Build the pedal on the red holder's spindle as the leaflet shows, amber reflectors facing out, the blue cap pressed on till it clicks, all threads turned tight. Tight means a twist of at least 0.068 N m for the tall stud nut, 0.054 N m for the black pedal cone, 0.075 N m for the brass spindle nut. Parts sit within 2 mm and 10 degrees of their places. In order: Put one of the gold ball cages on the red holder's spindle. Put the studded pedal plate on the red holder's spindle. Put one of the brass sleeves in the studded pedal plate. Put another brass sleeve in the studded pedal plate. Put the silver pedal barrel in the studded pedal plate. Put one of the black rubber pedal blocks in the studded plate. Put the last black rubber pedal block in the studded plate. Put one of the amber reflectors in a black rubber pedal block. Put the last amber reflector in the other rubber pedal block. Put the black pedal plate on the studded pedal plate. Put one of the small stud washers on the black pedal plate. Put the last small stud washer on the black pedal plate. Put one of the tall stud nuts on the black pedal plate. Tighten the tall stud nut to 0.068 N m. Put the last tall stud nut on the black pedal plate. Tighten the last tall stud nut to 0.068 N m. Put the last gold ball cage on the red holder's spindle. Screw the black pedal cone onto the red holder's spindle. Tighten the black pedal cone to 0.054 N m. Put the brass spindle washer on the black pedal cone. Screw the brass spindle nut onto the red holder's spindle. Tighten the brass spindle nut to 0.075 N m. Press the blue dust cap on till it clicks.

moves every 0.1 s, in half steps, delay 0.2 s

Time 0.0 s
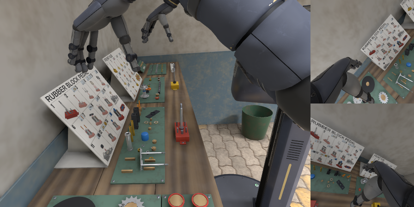C525 R500523452500600500406500535096t515488623i521606624m504606625r487607622l472604602e548492518 L475523347500600500594500465096t515512623i521394624m504394625r487393622l472396602e547524299

hold
B499500503
B497500513
B494500526
B490500538
R503498495 L504500493 B487499549
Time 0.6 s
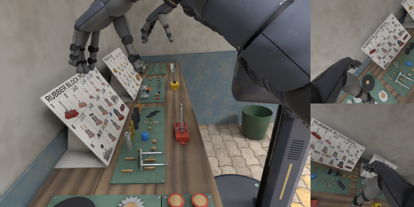C525 R500523448500600500405500532096t515488623i521606624m504606625r487607622l472604602e546492516 L479523342500600500595500469096t515512623i521394624m504394625r487393622l472396602e553524297

R503498495 B485499559
B483499566
L503498499 B482499570
B481499575
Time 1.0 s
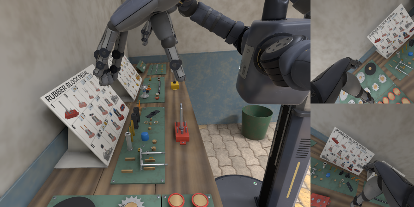C525 R503523430500600500402500518096t515488623i521606624m504606625r487607622l472604602e540492506 L498523322500600500598500483096t515512623i521394624m504394625r487393622l472396602e573524290

B480499576
B480499575
B482499572
B483499567
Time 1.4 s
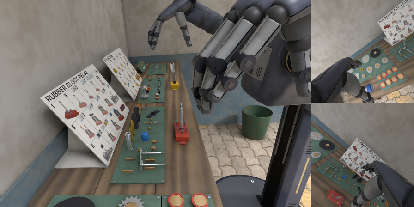C525 R513523404500600500400500495096t515488623i521606624m504606625r487607622l472604602e531492487 L532523298500600500600500505096t515512623i521394624m504394625r487393622l472396602e612524284

B485499559
L498500503 B487499549
L498500503 B490499538
L496500502 B493500526
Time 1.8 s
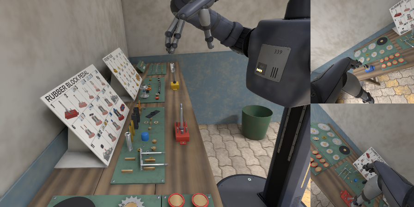C525 R526523385500600500403500476096t515488623i521606624m504606625r487607622l472604602e528492468 L565523284500600500597500524096t515512623i521394624m504394625r487393622l472396602e648523286

B496500514
R495502504 L493500503
hold
hold
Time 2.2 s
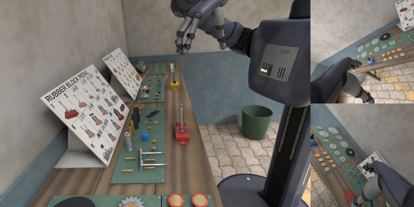C525 R531523378500600500405500469096t515488623i521606624m504606625r487607622l472604602e527492460 L577523281500600500595500531096t515512623i521394624m504394625r487393622l472396602e663524288

L500500500
hold
hold
hold
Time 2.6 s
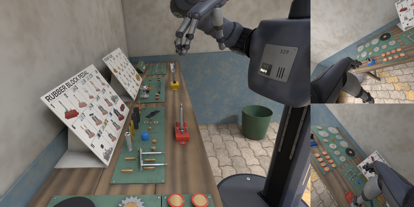C525 R531523379500600500405500469096t515488623i521606624m504606625r487607622l472604602e527492461 L576523281500600500595500531096t515512623i521394624m504394625r487393622l472396602e662524288

hold
Ri499500500m500493500r500499500
Ri497500500m500467494r500480501l501492504
Ri495500500m501444473r501448487l503463506
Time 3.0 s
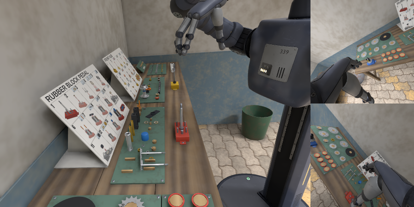C525 R531523379500600500405500469096t515488623i521606624m504606625r487607622l472604602e527492461 L576523281500600500595500531096t515512623i521394624m504394625r487393622l472396602e662524288

Ri495500500m502448456r502437457l507439486
Rm501471460r502457447l507445457
Rr502485460l504473453
Rm501497492r501498486l501496471
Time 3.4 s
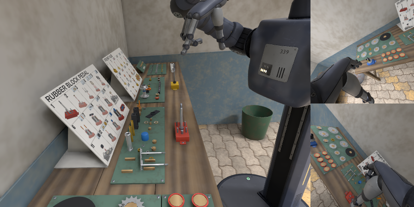C525 R531523379500600500405500469073t515488623i516605624m505547592r489545595l476553601e527492461 L576523281500600500595500531096t515512623i521394624m504394625r487393622l472396602e662524288

Rm501500494r500500498l500500493
Rr500500497l500500497
Rl500500498
R503504499498500496500r500500498
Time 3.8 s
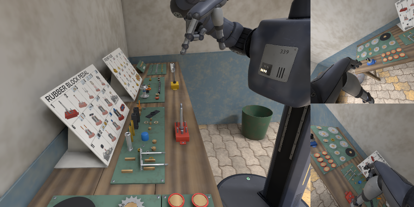C525 R531523379500600500405500469072t515488623i515605624m506543576r490540570l479538562e527492461 L576523281500600500595500531096t515512623i521394624m504394625r487393622l472396602e662524288

R509510496496498491500r500500499
R513514494496498483500e495508504
R519518493493498477500e495508508
R525520490489500472500e491514511
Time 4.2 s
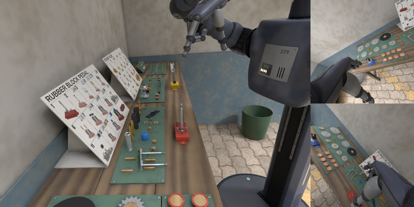C525 R532524378505600498405504468072t515488623i515605624m507544574r490540567l479539560e526493461 L576523281500600500595500531096t515512623i521394624m504394625r487393622l472396602e662524288

R533522488486500465500e488520511
R541522488486500458500e487522513
R546518486486500451500e486526515
R550512484483504444500e484530518
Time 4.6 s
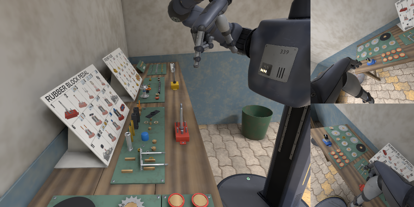C525 R540529375528596490409523467072t515488623i515605624m507544574r490540566l479539560e525496463 L576523281500600500595500531096t515512623i521394624m504394625r487393622l472396602e662524288

R554504485482508439500e483534520
R556492486481510432500e482538524
R554478485481514425500e483540523
R548462483482518420500e484544525
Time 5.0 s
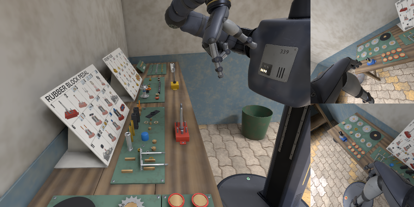C525 R554529371569568475428560465072t515488623i515605624m507544574r490540566l479539560e521504467 L576523281500600500595500531096t515512623i521394624m504394625r487393622l472396602e662524288

R537448483483522414500e486546527
R520436484485526408500e486548529
R498426485486530402500e488552535
R472420485492532396500e490554531
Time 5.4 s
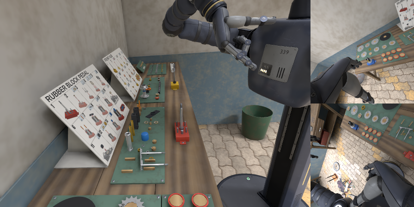C525 R563519367589520459464586464072t515488623i515605624m507544574r490540566l479539560e518511471 L576523281500600500595500531096t515512623i521394624m504394625r487393622l472396602e662524288

R442420487494534393500e493556531
R413428488499538388500e495558535
R387446493503538386500e498556537
R363468500507538384500e502554539
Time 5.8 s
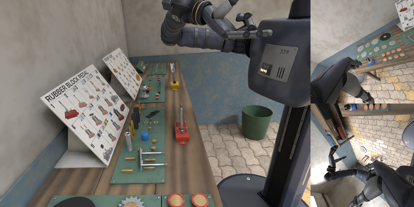C525 R554499363564454439525588460072t515488623i515605624m507544574r490540566l479539560e516522478 L576523281500600500595500531096t515512623i521394624m504394625r487393622l472396602e662524288

R345498507509538380500e503556540
R333530514513538378500e507556542
R333566523515538377500e510554537
R342598531517536379500
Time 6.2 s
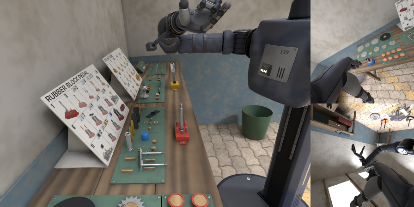C525 R521494362489433427574544449072t515488623i515605624m507544574r490540566l479539560e516533486 L576523281500600500595500531096t515512623i521394624m504394625r487393622l472396602e662525288

R360630540520534381500
R382654549522532382500
R412672558521532383500e520544540
R444682564523530384500e522550537
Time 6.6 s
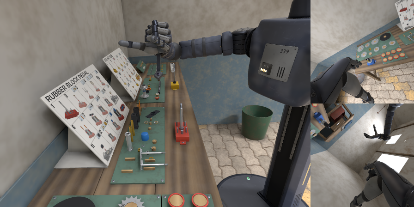C525 R486519370428485432570483431072t515488623i515605624m507544574r490540566l479539560e519543495 L576523281500600500595500531096t515512623i521394624m504394625r487393622l472396602e663523288

R473674570526528391500e522536537
R482624581527526411500e517506537
R487572593527526430500e515486540
R498542598527522441500e516474543
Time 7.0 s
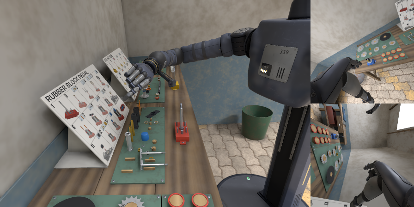C525 R474562388436563455519456412072t515488623i515605624m507544574r490540566l479539560e524552505 L576523281500600500595500531096t515512623i521394624m504394625r487393622l472396602e662524288

R513530593525516445500e514472537
R524520586524512447500
R536514579522508450500
R542506573520506453500
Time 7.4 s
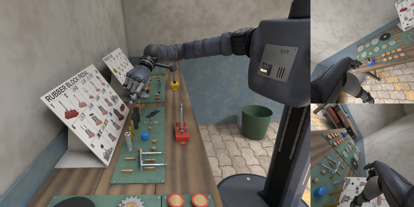C525 R477570407461588474493469405072t515488623i515605624m507544574r490540566l479539560e527548512 L576523281500600500595500531096t515512623i521394624m504394625r487393622l472396602e662524288

R544498565517504458500
R544492558514500462500
R544490551511498467500
R539488543509498470500
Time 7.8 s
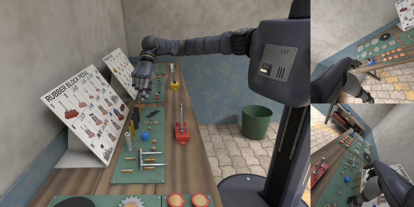C525 R489571424496599489482488402072t515488623i515605624m507544574r490540566l479539560e531543520 L576523281500600500595500531096t515512623i521394624m504394625r487393622l472396602e662524288

R536488537509498475500
R528486531506496480500
R523488524505496484500e505486508
R517492518503498488500
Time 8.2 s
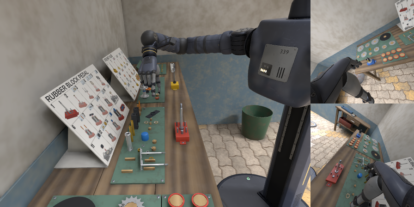C525 R497569432513599494481497402072t515488623i515605624m507544574r490540566l479539560e533541523 L576523281500600500595500531096t515512623i521394624m504394625r487393622l472396602e662524288

R511494509
R505498503
R502500501501500498500
hold
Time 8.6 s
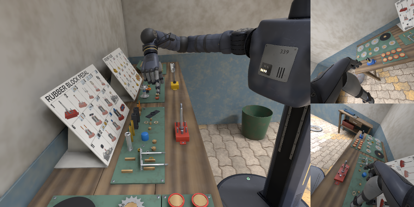C525 R500567435520598496483499401072t515488623i515605624m507544574r490540566l479539560e535540525 L576523281500600500595500531096t515512623i521394624m504394625r487393622l472396602e662524288

hold
hold
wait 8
R497510501t500503501i500492502 L494502506500504500500
R496524500t500511502i500483500 L487504513500510500500
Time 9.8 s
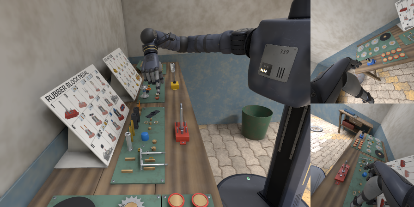C525 R500567436521598496483500401072t515488623i515605624m507544574r490540566l479539560e535540525 L576523281500600500595500531096t515512623i521394624m504394625r487393622l472396602e662524288

R491548499t500511501i500484497 L474510526500518500500
R486568500t500512500i500488492 L461514537500524500500e418564472
R483582501t500508497i501488483 L451518545500532500500e401566474
R481590500t500509491i501489486 L446518549500536500500e408548485
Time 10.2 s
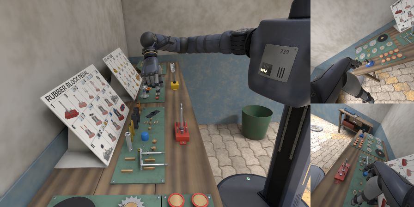C525 R500573435521598496483500401055t515497625i515589624m507544574r490540566l479539560e535542525 L574524284500600500597500524096t515512623i521394624m504394625r487393622l472396602e657528286

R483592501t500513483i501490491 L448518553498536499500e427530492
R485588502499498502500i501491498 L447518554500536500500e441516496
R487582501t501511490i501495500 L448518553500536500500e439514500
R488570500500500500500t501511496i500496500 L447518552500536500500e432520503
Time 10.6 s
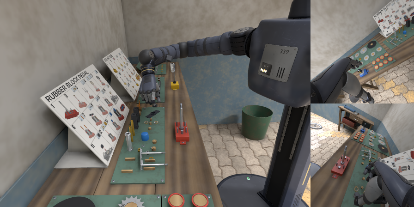C525 R496592435521598497483500401035t516510616i516576608m507544574r490540566l479539560e535548524 L562528295500600500600500499096t515512623i521394624m504394625r487393622l472396602e638539282

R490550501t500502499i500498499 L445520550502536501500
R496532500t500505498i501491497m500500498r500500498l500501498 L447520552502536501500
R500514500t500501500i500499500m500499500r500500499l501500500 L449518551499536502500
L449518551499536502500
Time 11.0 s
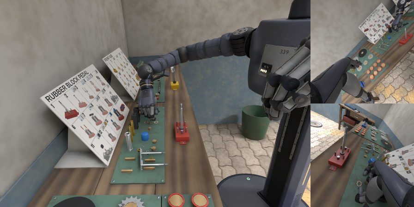C525 R493607436521598497484500401020t516522606i517569607m507544574r490540566l479539560e535554522 L551532306500600500596500471096t515512623i521394624m504394625r487393622l472396602e623543283

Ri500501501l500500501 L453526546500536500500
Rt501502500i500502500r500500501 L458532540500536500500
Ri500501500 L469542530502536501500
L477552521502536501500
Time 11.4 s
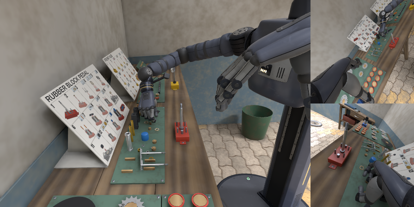C525 R493609436521598497484500401017t516523606i517567607m507543574r490540566l479539559e535554521 L540537317500600500584500446096t515512623i521394624m504394625r487393622l472396602e609547286

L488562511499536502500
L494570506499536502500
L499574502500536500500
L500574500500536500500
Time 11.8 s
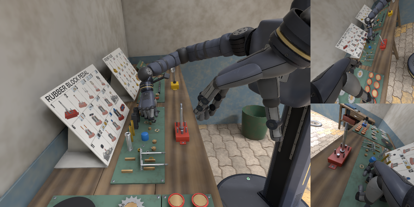C525 R493609436521598497484500401015t517525606i517568607m507543574r490540566l478539560e535554521 L534550322499600500564500423096t515512623i521394624m504394625r487393622l472396602e605555289

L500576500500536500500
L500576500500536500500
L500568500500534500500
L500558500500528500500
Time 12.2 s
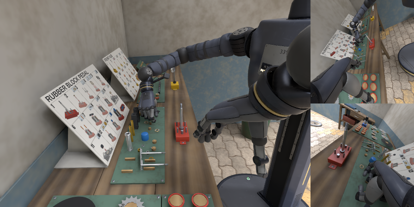C525 R493609436521598496484500401015t517525606i517568607m507543574r490540566l478539560e535554521 L534565322499600500543500410096t515512623i521394624m504394625r487393622l472396602e606560291

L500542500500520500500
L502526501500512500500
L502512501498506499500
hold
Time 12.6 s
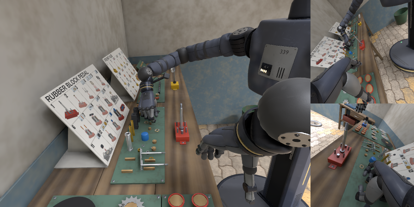C525 R493609436521598497484500401015t517525606i517568607m507543574r490540566l478539560e535554521 L534578322499600501522501402096t515512623i521394624m504394625r487393622l472396602e605565293

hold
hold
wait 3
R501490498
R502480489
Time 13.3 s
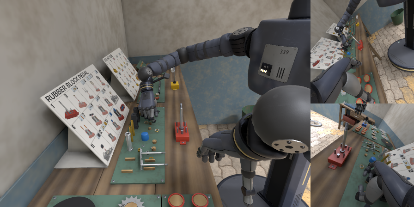C525 R493609436521598497484500401015t517525606i517568607m507543574r490540566l478539560e535554521 L534579323499600500520500402096t515512623i521394624m504394625r487393622l472396602e605565293

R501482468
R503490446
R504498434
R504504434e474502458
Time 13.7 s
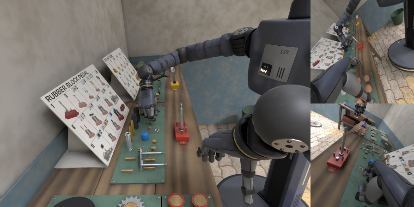C525 R493605431521598496484500401015t517525606i517568607m507543574r490540566l478539560e532554518 L534579323499600500521500402096t515512623i521394624m504394625r487393622l472396602e605565293

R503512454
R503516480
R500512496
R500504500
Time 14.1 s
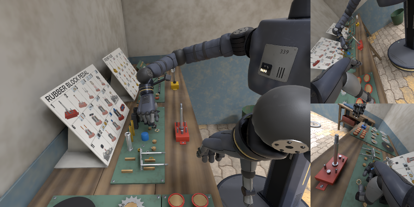C525 R494606420521598497484500401015t517525606i517568607m507543574r490540566l478539560e528555511 L534579322499600500521500402096t515512623i521394624m504394625r487393622l472396602e605565293

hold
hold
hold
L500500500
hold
